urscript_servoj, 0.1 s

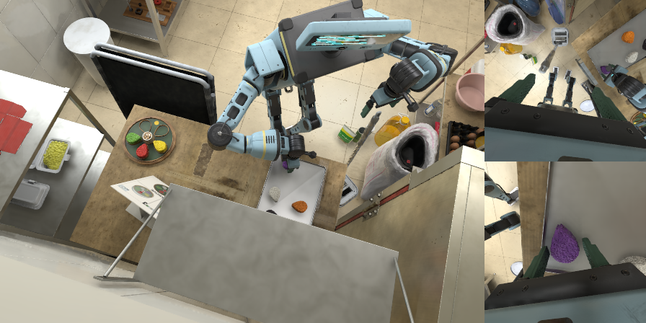R joints 110 58 -92 128 -101 85 -5, 398 -243 827, 0 0 -100, 97 -26 0, 64. L joints 147 14 -72 83 -63 116 -100, 430 40 1203, 0 0 -100, 0 -100 0, 110. Torso joints 373. Base. Camera 798 -651 2247, -32 14 -94, 37 93 1
servoj([1.9136, 1.0194, -1.6108, 2.2338, -1.7588, 1.4816, -0.0865]) # right
rq_move(106) # right
servoj([2.5697, 0.2380, -1.2499, 1.4539, -1.1060, 2.0186, -1.7396]) # left
rq_move(0) # left
set_torso([0.373])
set_base([0.000, 0.000, 0.0000])

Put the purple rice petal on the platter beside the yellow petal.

rq_move(152) # right
set_base([0.000, 0.000, -0.0001])
